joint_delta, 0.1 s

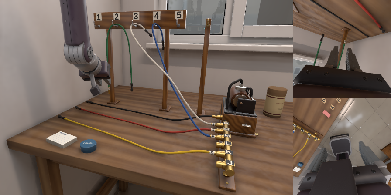R joints -12 41 30 79 0 30 12, 484 -100 247, 0 0 -100, 0 -100 0, 94. L joints 51 55 62 61 2 -54 7, 361 572 140, 50 67 -56, -84 53 -11, 25. Torso joints 884. Camera 149 -150 307, 46 83 -30, 87 -49 1

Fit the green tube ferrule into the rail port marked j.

R500500500500500501500500 L519584456419487498440501
